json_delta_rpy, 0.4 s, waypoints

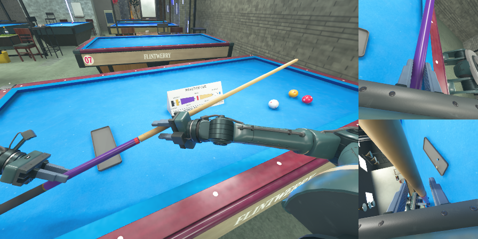R 492 -132 230, 73 60 -33, -20 -27 -94, 44. L 500 171 146, -34 -81 -48, -90 12 43, 23. Base. Head -24 36. Camera 110 -35 556, 74 -33 -59, -41 -91 0

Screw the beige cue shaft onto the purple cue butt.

{"right": {"position": {"x": 0.0, "y": -0.3, "z": -1.4}, "rotation": {"roll": -0.1, "pitch": -10.3, "yaw": 2.7}, "grip": 0.00}, "left": {"position": {"x": -0.4, "y": -0.4, "z": 0.8}, "rotation": {"roll": 0.4, "pitch": 8.2, "yaw": -2.3}, "grip": 0.00}, "head": {"pan": 0.1, "tilt": 0.0}}
